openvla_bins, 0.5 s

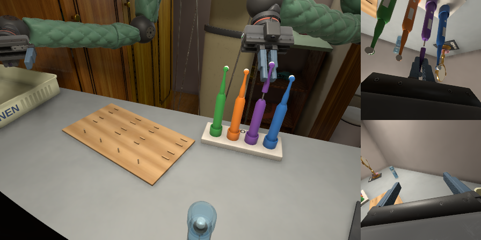R -420 -125 506, 36 65 -67, -93 19 -32, 110. L 204 -103 510, -5 96 -26, 100 5 -2, 9. Camera 419, 3 -82 -58

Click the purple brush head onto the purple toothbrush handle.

128 128 128 128 128 128 255 127 143 139 128 128 128 0
